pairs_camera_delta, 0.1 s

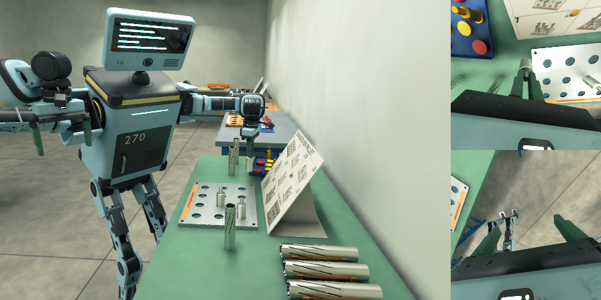R -432 -11 779, 0 96 30, -69 21 -70, 110. L 108 15 1274, -2 95 31, -38 28 -88, 11. Base. Camera 542, 2 -96 -29

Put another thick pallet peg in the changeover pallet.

R: position x=+0 y=+0 z=+0 rotation rx=+0.0 ry=+0.0 rz=+0.0 | L: position x=-15 y=+25 z=-45 rotation rx=-0.2 ry=+0.0 rz=+0.0 grip=-11 | base forward=+0 left=+0 turn_left=+0.0
